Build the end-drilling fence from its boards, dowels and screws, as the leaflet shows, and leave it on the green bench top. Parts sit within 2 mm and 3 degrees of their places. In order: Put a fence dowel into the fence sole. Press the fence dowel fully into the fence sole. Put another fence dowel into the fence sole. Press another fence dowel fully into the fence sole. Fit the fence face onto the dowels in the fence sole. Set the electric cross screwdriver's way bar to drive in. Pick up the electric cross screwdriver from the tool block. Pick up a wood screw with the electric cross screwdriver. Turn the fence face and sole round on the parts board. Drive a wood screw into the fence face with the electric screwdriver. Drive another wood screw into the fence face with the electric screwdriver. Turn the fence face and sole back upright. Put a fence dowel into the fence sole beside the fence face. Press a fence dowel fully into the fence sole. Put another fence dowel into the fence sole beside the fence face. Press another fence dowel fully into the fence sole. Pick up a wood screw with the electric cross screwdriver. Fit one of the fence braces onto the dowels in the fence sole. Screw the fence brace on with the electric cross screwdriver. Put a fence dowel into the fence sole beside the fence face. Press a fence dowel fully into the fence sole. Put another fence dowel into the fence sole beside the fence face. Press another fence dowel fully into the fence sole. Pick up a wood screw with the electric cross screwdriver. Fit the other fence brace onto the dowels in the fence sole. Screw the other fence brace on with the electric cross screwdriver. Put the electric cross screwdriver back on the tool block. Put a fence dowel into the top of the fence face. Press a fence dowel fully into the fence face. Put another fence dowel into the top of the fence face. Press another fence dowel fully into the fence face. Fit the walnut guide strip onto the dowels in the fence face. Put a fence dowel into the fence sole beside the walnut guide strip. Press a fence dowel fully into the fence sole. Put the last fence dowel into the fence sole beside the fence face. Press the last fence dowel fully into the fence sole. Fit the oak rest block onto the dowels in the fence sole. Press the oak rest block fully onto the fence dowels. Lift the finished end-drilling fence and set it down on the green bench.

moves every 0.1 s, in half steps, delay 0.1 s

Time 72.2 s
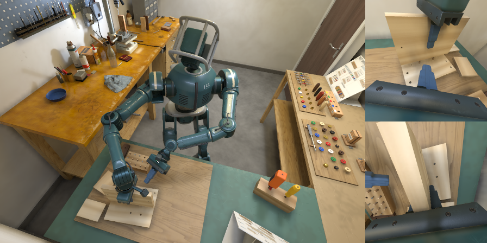C547 R454712324500600500486500401018e425663393 L466715343446550432423503564000e567674401

R499510502
R499512502
R499512502 L500500500
R500510500
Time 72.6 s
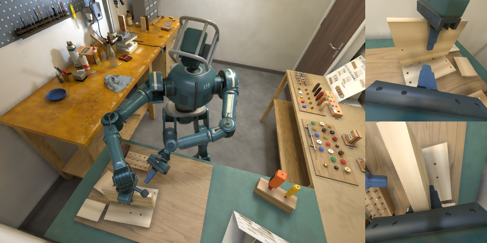C547 R454715324500600500486500401018e425664393 L466715343446550432423503564000e567674401

R500510500
R502510501
R500508500500500500500
R500510500
